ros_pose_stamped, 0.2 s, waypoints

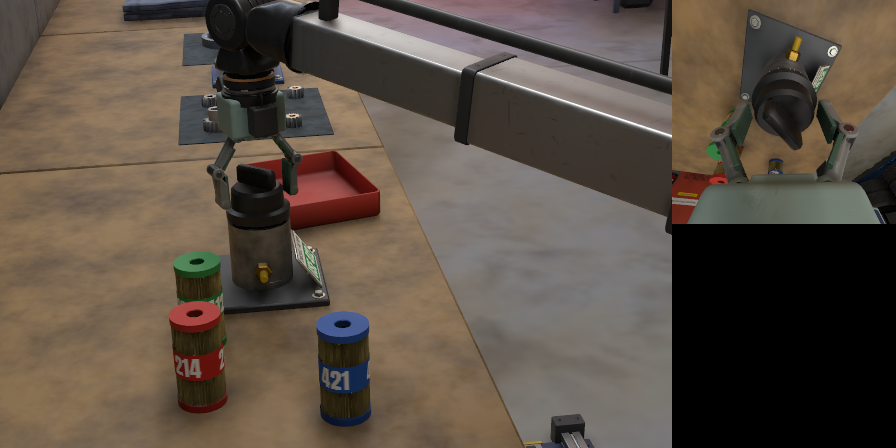R 704 598 127, 0 0 -100, 34 -94 0, 79. Base. Camera -599 632 646, 91 -9 -40, -12 -99 -3
pose: {position: {x: 0.7035, y: 0.5976, z: 0.1269}, orientation: {x: 0.985, y: 0.170, z: -0.001, w: 0.001}}
gripper: {position: 0.0792}
base: {forward: 0.0000, left: 0.0000, turn_left: 0.000}

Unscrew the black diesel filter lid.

pose: {position: {x: 0.7036, y: 0.5978, z: 0.1261}, orientation: {x: 0.989, y: -0.147, z: -0.001, w: 0.001}}
base: {forward: -0.0001, left: 0.0000, turn_left: 0.000}
